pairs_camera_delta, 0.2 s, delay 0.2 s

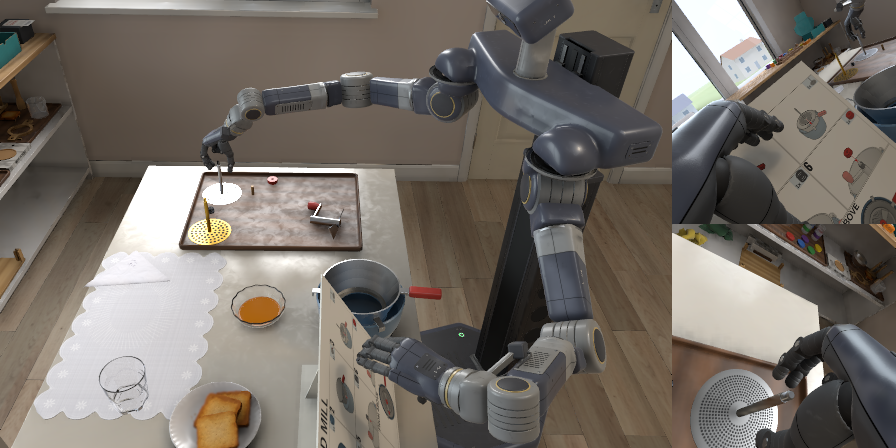R -340 -169 1676, -1 79 61, -94 -22 26, 46, tips 15 12 125, 23 73 126, 6 74 126, -10 40 67, -22 39 60. L 102 245 954, -30 44 85, 69 71 -12, 96, tips 15 12 123, 21 -106 124, 4 -106 125, -13 -107 122, -28 -104 102. Base. Camera 992, 2 -80 -61

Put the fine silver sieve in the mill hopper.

R: position x=+0 y=+0 z=+0 grip=-14 thumb thumb_x=+0 thumb_y=+11 thumb_z=-1 index index_x=+0 index_y=-8 index_z=-1 middle middle_x=+0 middle_y=-9 middle_z=-1 ring ring_x=+0 ring_y=+0 ring_z=-1 little little_x=+1 little_y=+0 little_z=-1 | L: position x=+0 y=+0 z=+0 rotation rx=+0.1 ry=+0.0 rz=+0.0 | base forward=+0 left=+0 turn_left=+0.0
